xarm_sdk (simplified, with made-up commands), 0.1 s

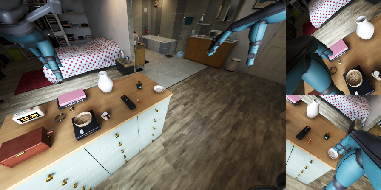R 321 -485 474, 0 0 -100, 100 0 0, 96, tips 15 -12 123, 21 106 124, 4 106 125, -13 107 122. L 637 -1 441, 0 0 -100, -100 0 0, 96, tips 15 12 123, 21 -106 124, 4 -106 125, -13 -107 122. Base. Camera 228 -51 585, 61 -45 -65, -60 -80 0
right.set_servo_cartesian([320.9, -485.0, 474.4, 180.0, 0.0, 90.0])
right.set_gripper_position(850)
right.move_thumb(14.9, -12.0, 123.1)
right.move_index(21.1, 105.6, 124.2)
right.move_middle(3.9, 106.3, 125.3)
right.move_ring(-12.6, 106.7, 121.6)
left.set_servo_cartesian([636.6, -0.7, 440.5, 180.0, 0.0, -90.0])
left.set_gripper_position(850)
left.move_thumb(15.1, 12.0, 123.1)
left.move_index(21.1, -105.6, 124.2)
left.move_middle(4.0, -106.2, 125.3)
left.move_ring(-12.5, -106.9, 121.5)
base.move(0.0, 0.0, 0.0)

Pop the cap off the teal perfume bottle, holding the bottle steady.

right.set_servo_cartesian([320.6, -484.8, 474.9, 180.0, 0.0, 90.0])
left.set_servo_cartesian([636.2, -0.8, 441.2, 180.0, 0.0, -90.0])
base.move(3.6, 0.0, -0.2)
